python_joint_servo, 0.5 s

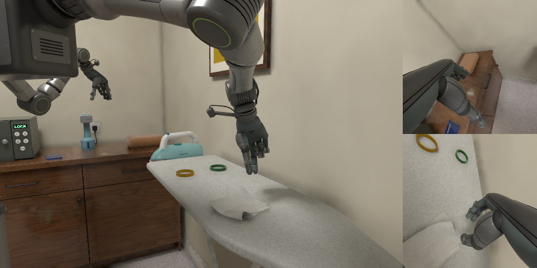R joints -30 72 112 48 -49 13, 319 -649 975, -24 -21 -95, 96 6 -26, 46, tips 18 24 148, 28 88 149, 8 87 149, -12 48 78, -26 46 71. L joints 42 18 102 15 -105 14, 729 265 1195, 0 0 -100, -100 0 0, 114, tips 18 13 147, 25 -124 148, 5 -124 149, -15 -125 145, -33 -123 122. Torso joints 941. Camera -483 -795 1205, 92 35 -15, 35 -93 -1
right.servo_j([-0.528, 1.252, 1.958, 0.838, -0.862, 0.232])
right.gripper.move(0.046)
right.move_thumb(0.018, 0.024, 0.148)
right.move_index(0.028, 0.088, 0.149)
right.move_middle(0.008, 0.087, 0.149)
right.move_ring(-0.012, 0.048, 0.078)
right.move_little(-0.026, 0.046, 0.071)
left.servo_j([0.727, 0.309, 1.781, 0.256, -1.832, 0.251])
left.gripper.move(0.114)
left.move_thumb(0.018, 0.013, 0.147)
left.move_index(0.025, -0.124, 0.148)
left.move_middle(0.005, -0.124, 0.149)
left.move_ring(-0.015, -0.125, 0.145)
left.move_little(-0.033, -0.123, 0.122)
torso.move(0.941)

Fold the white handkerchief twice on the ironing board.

right.servo_j([-0.615, 1.282, 1.833, 1.436, -0.580, -0.568])
right.gripper.move(0.045)
right.move_ring(-0.012, 0.049, 0.078)
right.move_little(-0.025, 0.046, 0.071)
